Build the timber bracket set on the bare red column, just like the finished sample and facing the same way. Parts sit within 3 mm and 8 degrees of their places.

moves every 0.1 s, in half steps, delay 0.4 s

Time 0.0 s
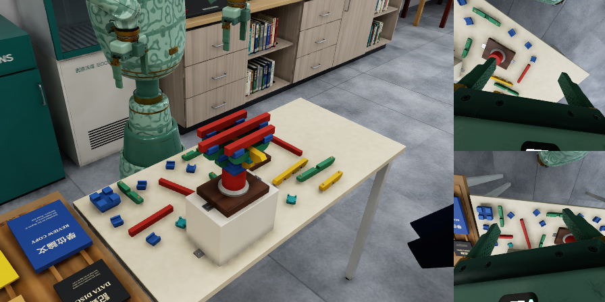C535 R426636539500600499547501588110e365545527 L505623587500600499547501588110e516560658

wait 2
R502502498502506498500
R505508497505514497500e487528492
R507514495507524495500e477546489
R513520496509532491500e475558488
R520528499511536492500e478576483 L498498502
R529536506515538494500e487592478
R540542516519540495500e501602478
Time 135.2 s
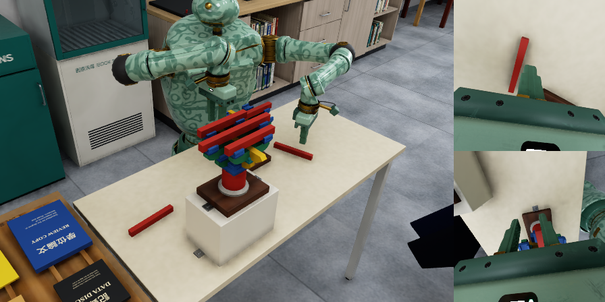C535 R488657509500600499432501573034e424624531 L568692544500600500458500409000e604636606

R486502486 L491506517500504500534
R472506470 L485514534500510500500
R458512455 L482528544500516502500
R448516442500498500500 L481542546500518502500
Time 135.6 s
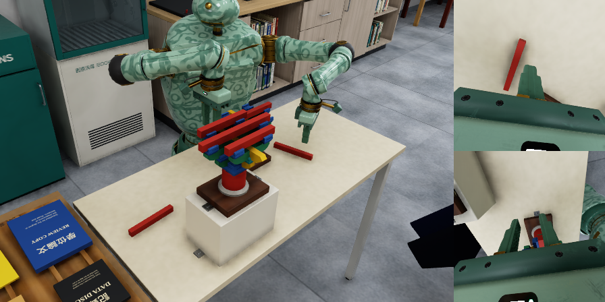C535 R486658507500600499432501573034e422624531 L568691543501600500461500408000e603635605

R441522435 L485544534500514502500
R437526430500498500500 L491536517500510502500
R436532428 L497520508500506500500
R437538430500498500500
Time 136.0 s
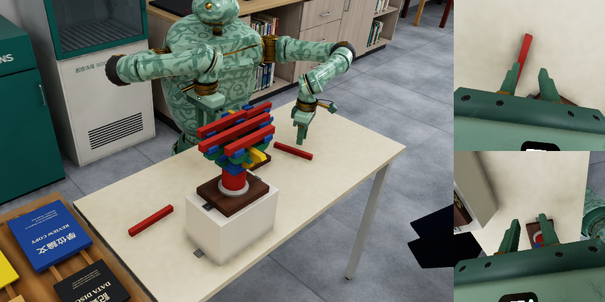C535 R481659501500600499432501573034e419625531 L565694549500600500455500411034e606637608

R439542433
R441546435498498500500
R444554437
R448560442500498500500
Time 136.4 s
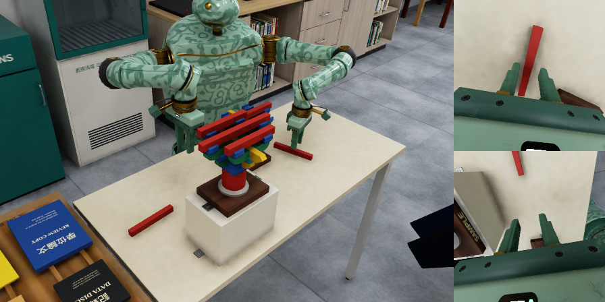C535 R467665486500600500431500572034e414628531 L563702553500600499447499415034e608642610

R455570449
R460578456498498500500 L500500500
R471578465498498500500
R483574477
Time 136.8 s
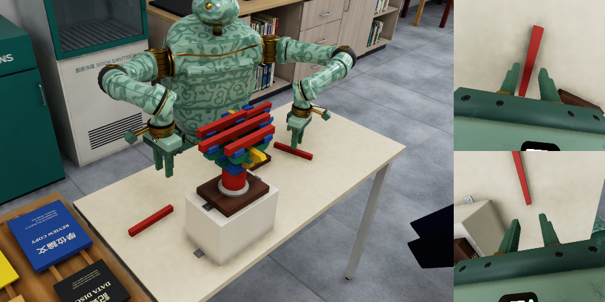C535 R454676471501600500430500571034e414633530 L563702553500600499447499415034e608642610

R494562489
R496544497
R498522500
R500506500500498500500
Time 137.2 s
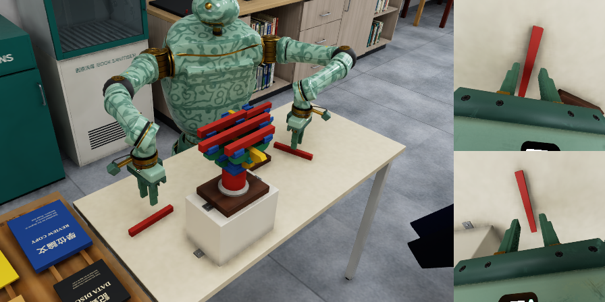C535 R444693461501600500429500570034e417642527 L563702553500600500447500415034e608642610

hold
hold
hold
R500498502
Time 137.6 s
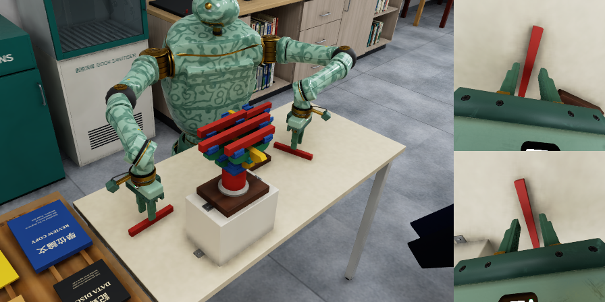C535 R443703459500600500429500570034e418648527 L563702553500600500447500415034e608642610

L500508502
L502524502
L502534500500500498500
L500530500
L500522502500500500500
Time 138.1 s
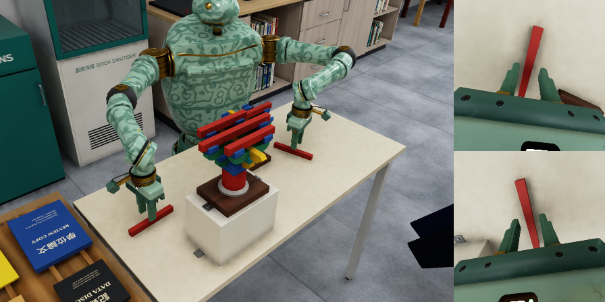C535 R443703459500600500428500569034e419648527 L563702553500600500447500415034e608642610

L500512502
hold
hold
L500500502500500500466
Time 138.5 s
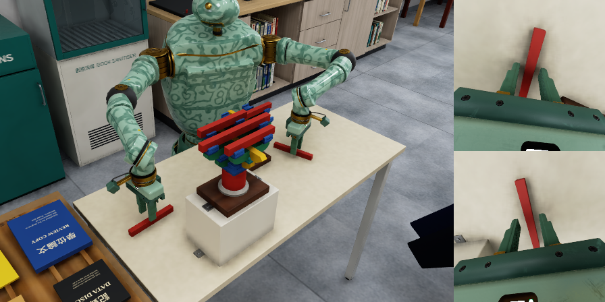C535 R443703459500600500428500569034e419648527 L564709553501600500447500415034e608645609

hold
hold
L500498500
L500496500
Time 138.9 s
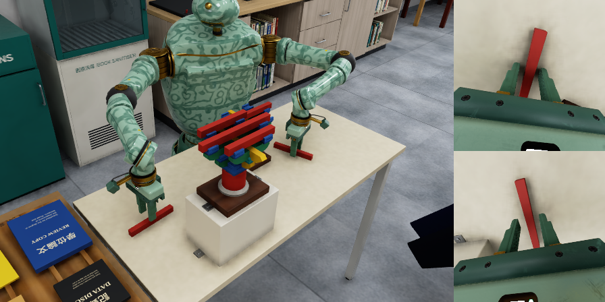C535 R443703459500600500428500569034e419648527 L564711553500600500447500415034e608646609

L498480500
L498462502
L500440500500494500500
L501420496500486500500
L501406490500476500500
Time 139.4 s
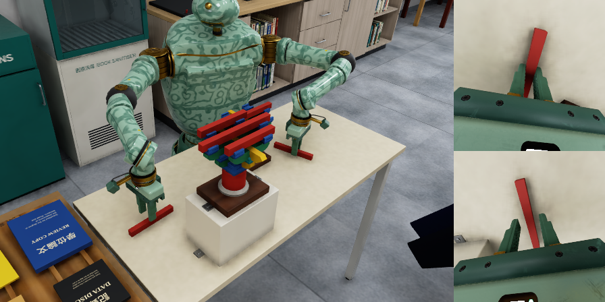C535 R443703459500600500428500569034e419648527 L564711553500600500447500415015e608646609

L502398484500468500500
L501396480500464500500
L500398472500464500500
L501402464500464498500
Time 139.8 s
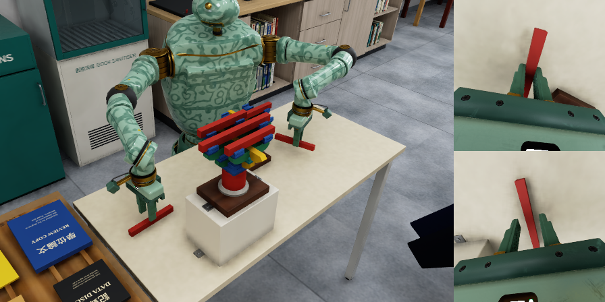C535 R443703459500600500428500569034e419648527 L564698553500600500452500412015e608640610

L502406458500462498500
L499410451498462500500
L494414445498464500500
L487420437498464500500
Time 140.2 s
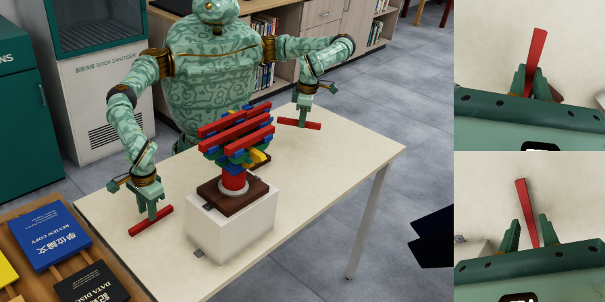C535 R443703459500600500428500569034e419648527 L564673547500600500480500402015e601625607

L478428430498464498500
L457446431498464498500
L436468440498464498500
L420500468498464498500
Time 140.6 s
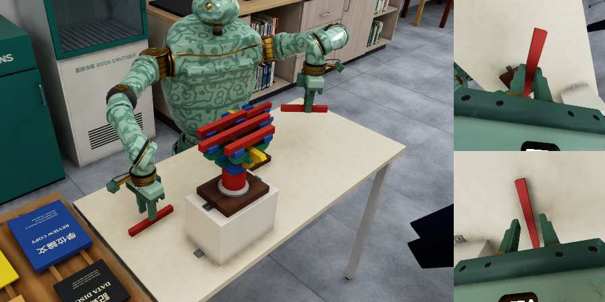C535 R443703459500600500428500569034e419648527 L564655537500600500505500400015e592617602

L409526499498464500500
L412544524498464502500
L418550537500464502500
L429552542500470502500
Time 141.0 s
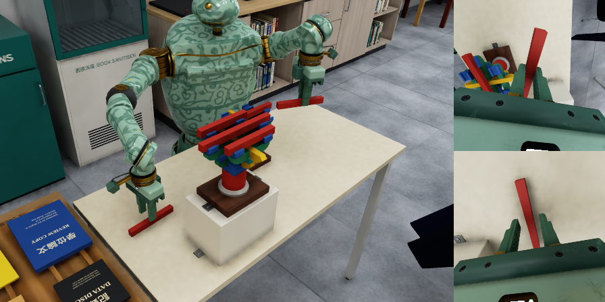C535 R443703459500600500428500569034e419648527 L555643523500600500533500406015e569611590

L441550542500478502500
L461544533500486502500
L477538521
L490522511500498500500
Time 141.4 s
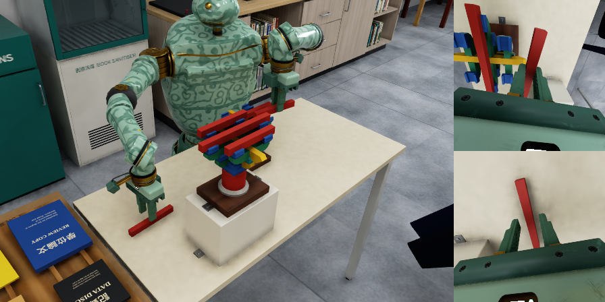C535 R443703459500600500428500569034e419648527 L536651526500600499558499418015e569615587

L497506506
hold
hold
R502518502500502500500 L502504500500500502500
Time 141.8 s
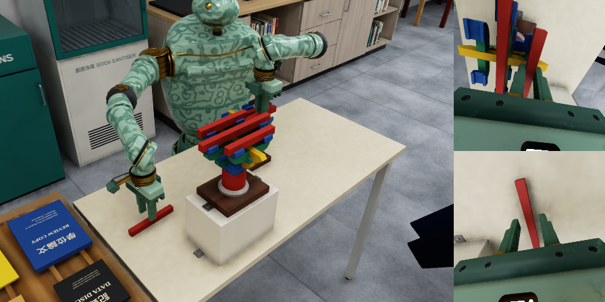C535 R443703459500600500428500569034e419648527 L526662533500600499567499426015e573622586

R504536501 L502508500
R504538501 L502510500500500502500
R502530502 L500508500
R500518502498500500500 L500508502
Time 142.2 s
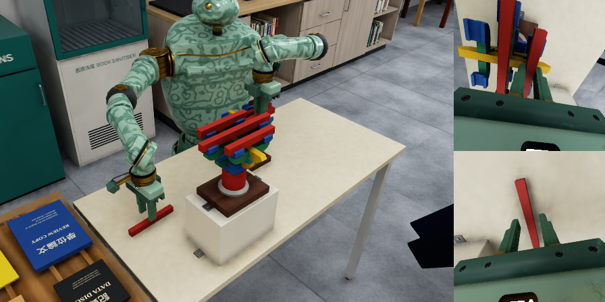C535 R443703459500600500428500569034e419648527 L526662533500600499567499426015e573622586

R500508500 L500508502
R500502500 L500504502
hold
hold
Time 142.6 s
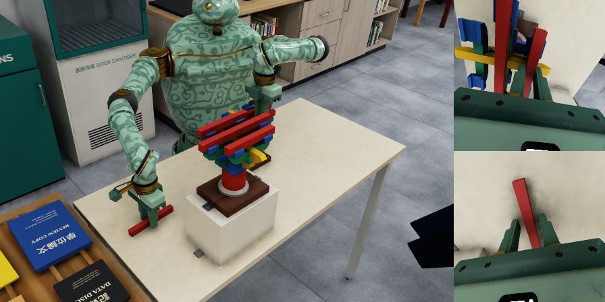C535 R444711459500600500429500570034e419652527 L526664533498600499568500426015e574624586

R500500502500500500466 L500502502502500500511
hold
hold
hold
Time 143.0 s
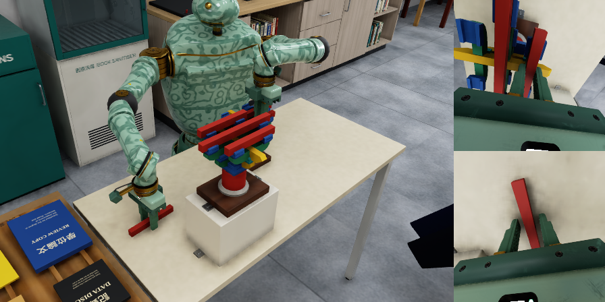C535 R444712459500600499429501570034e419652527 L526665533498600499568500426015e575625586

R498492502 L498486500
R500474502 L500466500
R499448504 L504452517500500500519
R500426512 L512450542
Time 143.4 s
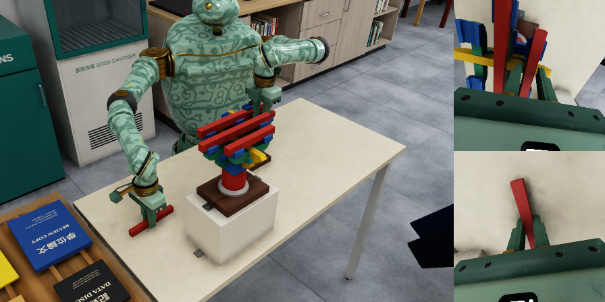C535 R444712459500600499428501570015e418652527 L526665533498600499568501426026e575625586

R504412525 L521458566
R510408544500502500500 L528472587500500498500
R513410561 L532486600
R518416571502502500500 L533494604
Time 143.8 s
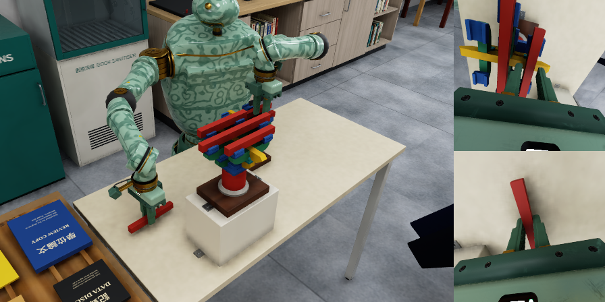C535 R444706460500600499429501570015e418649527 L526659534498600500568501426037e574621587

R523426578502502500500 L533502604
R528436583502502500500 L532508602
R536442588 L530514597
R541446591502502500500 L528518589
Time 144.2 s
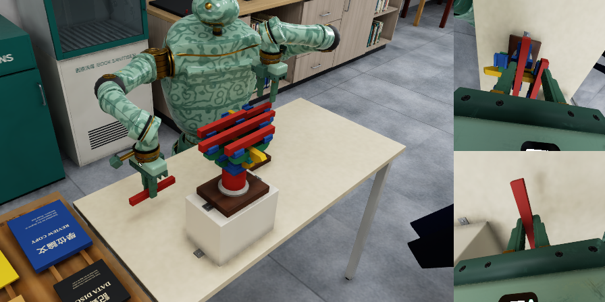C535 R446685470501600499429501571015e406637531 L533653554499600499568499426045e590618599

R545452591 L520524570
R550458590502502498500 L513528546
R554464589502502498500 L506522525
R558468587 L503510510
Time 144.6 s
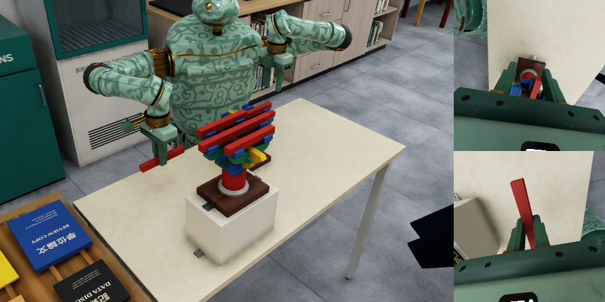C535 R452673486500600499430501571015e401633534 L539655573499600498568499426045e600621608

R564470586502502500500
R569474585
R573480583
R575486582502502498500
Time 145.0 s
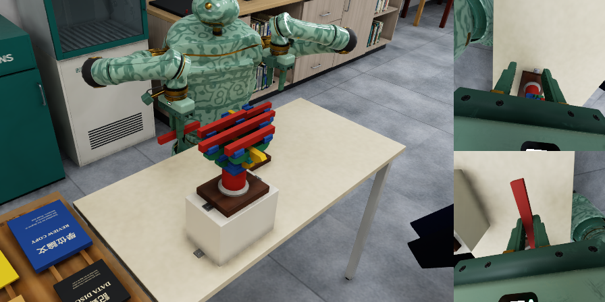C535 R463663506501600499431501573015e401629535 L543660584499600499568500426045e606626613

R580492578
R584498575
R583504567500502498500
R577514556
